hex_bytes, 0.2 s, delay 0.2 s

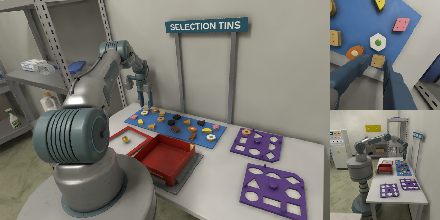R -200 563 1128, -9 100 2, -92 -9 39, 39. Base. Camera 611, -5 48 88, 99 11 0

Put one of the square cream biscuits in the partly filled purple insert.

8017F685F8037F57F4924800800800
